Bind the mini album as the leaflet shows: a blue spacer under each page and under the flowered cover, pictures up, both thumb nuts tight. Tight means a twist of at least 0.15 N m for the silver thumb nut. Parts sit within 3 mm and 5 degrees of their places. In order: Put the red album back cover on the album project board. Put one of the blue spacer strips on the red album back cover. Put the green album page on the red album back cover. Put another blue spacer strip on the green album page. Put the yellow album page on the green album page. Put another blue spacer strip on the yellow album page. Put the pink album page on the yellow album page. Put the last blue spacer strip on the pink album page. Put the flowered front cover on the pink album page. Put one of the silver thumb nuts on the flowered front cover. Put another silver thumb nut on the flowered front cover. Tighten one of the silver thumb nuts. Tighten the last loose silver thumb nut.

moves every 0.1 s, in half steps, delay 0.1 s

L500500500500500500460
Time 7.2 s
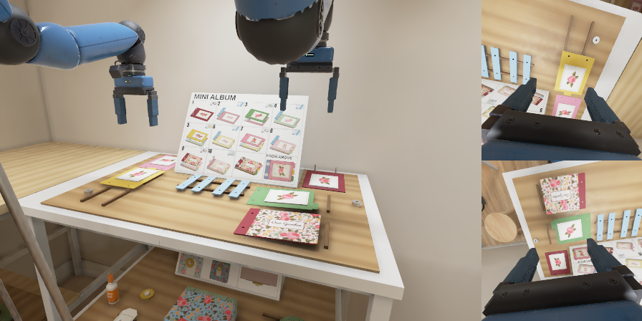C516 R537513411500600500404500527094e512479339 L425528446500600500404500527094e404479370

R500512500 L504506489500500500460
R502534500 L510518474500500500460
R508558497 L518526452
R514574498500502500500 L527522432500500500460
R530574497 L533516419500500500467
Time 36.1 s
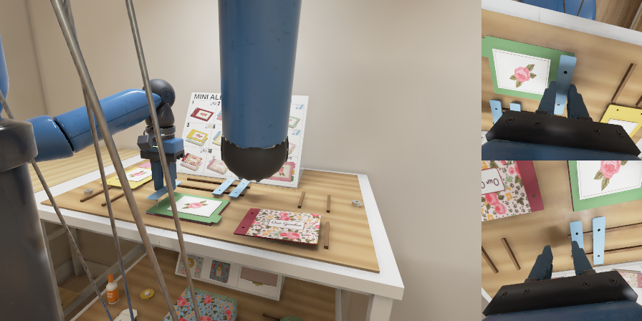C516 R507561427500600500404500530038e506520349 L452565412500600500404500529025e398522355

L500508500
L500508500
L500506500
hold
hold
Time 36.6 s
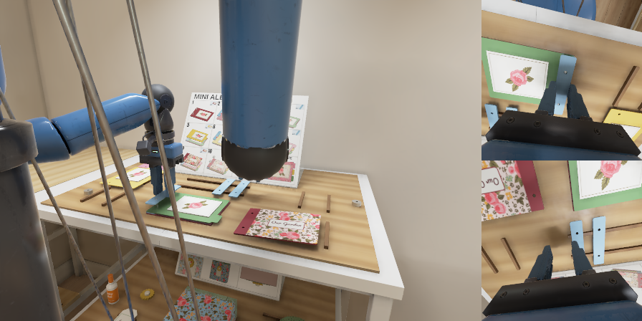C516 R507561427500600500404500530038e506520349 L452567412500600500404500529025e398522355

L500516500
L500530500
L500522498
L500508500502500500513
L500502500
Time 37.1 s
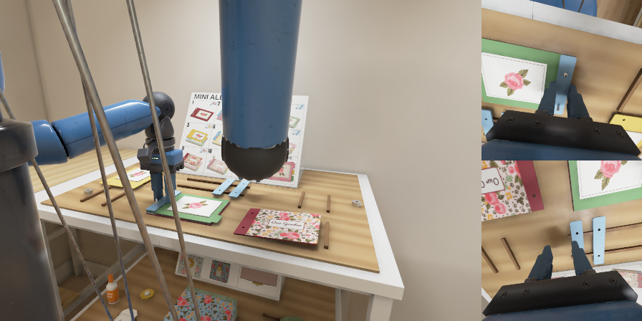C516 R507561427500600500404500530038e506520349 L452571412500600500404500529025e397522355

hold
hold
hold
hold
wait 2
L500478500
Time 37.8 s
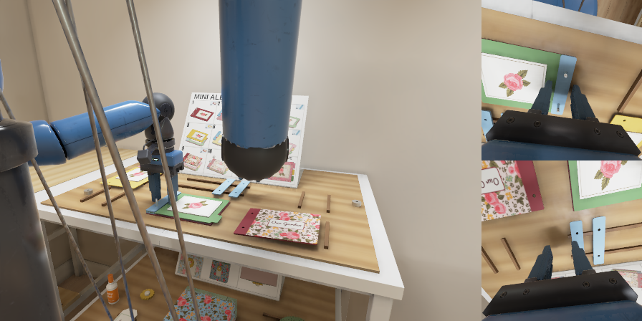C516 R507561427500600500404500530038e506520349 L452572412500600500404500529038e397522354

L495456505500500500540
L478450523500500500540
L457458543500500500540
L444476558498500500540
L436492567498500502540
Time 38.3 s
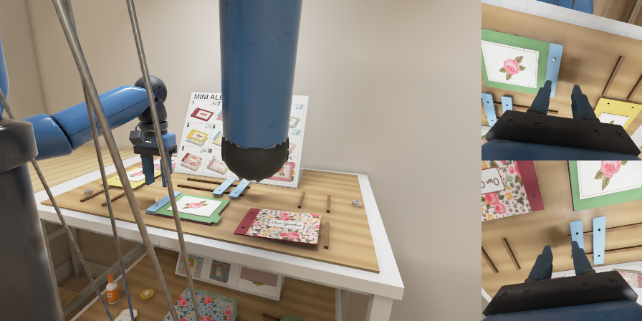C516 R507561427500600500404500530038e506520349 L444561421501600500404501529055e400522356

L432500570500500502539
L432500570
L432500570
L433500572
L434500570
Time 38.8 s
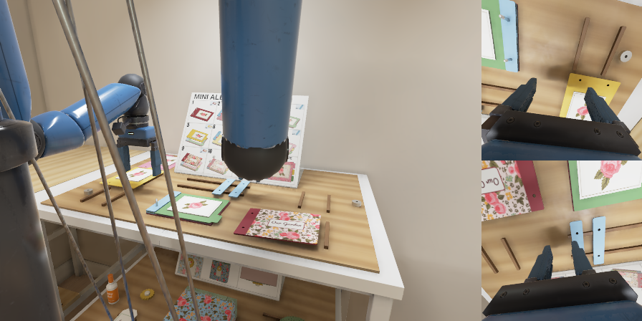C516 R507561427500600500404500530038e506520349 L425561440501600500404501529094e404522365

L439500563
L451500550
L464500535
L481500520
hold
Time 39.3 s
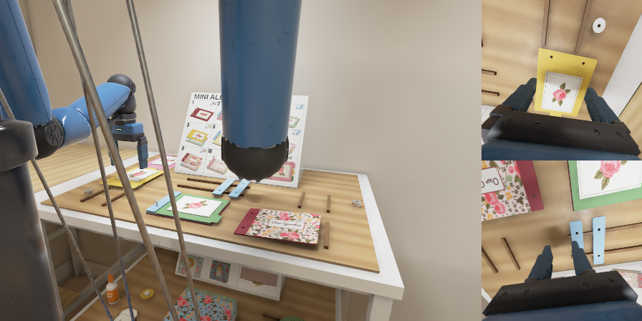C516 R507561427500600500404500530038e506520349 L413561452500600500404500529094e404521375

hold
hold
hold
L500522500
L500542500500502500500
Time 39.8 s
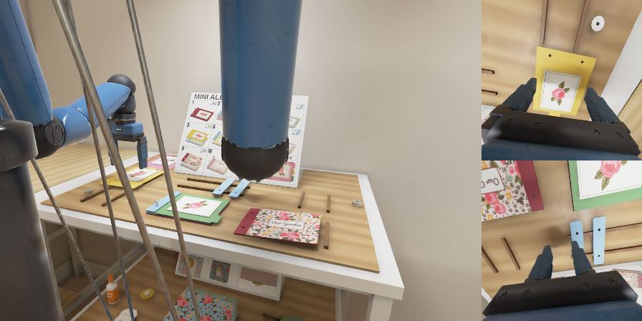C516 R507561427500600500404500530038e506520349 L413563452500600500404500529094e404521374

L500546500
L500536502
L500522500
hold
hold
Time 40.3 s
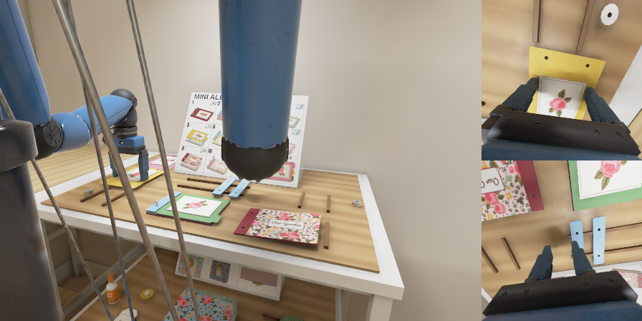C516 R507561427500600500404500530038e506520349 L413571452500600500405500530094e404521373

L500500500500500500460
L500500500500500500460
L500500500500500500460
hold
L500500500500500500460
L500498500500500500490
L500498500500500500490
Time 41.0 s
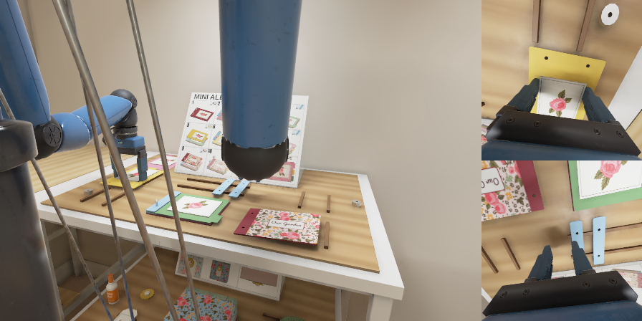C516 R507561427500600500404500530038e506520349 L413571452500600500405500530084e404521373

L500500500500500500490
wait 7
L502476498
L509452492500504500500
L532450475500524500500
L554462455500546500500
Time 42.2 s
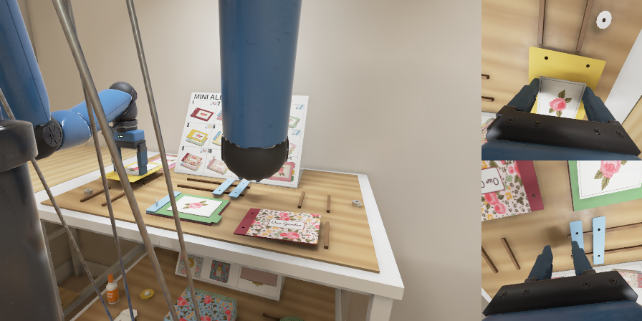C516 R507561427500600500404500530038e506520349 L417564450500600500407500538084e405521372

L570478440500560500500
L579492436500564500500
L581500433500564500500
L579502434498566498500
L579500434498566498500
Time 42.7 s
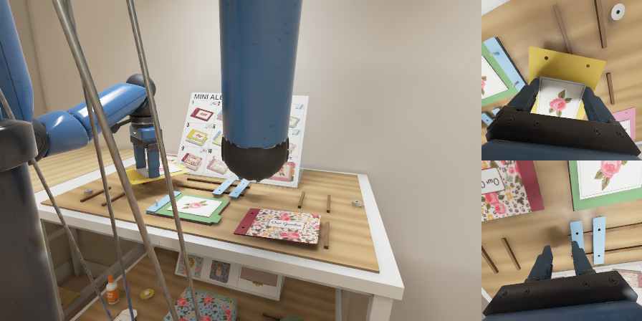C516 R507561427500600500404500530038e506520349 L435561434499600501439499579084e404522364

L581500433500566498500
L581500433500566498500
L579502434498564500500
L579500436498562500500
L574500441500560498500
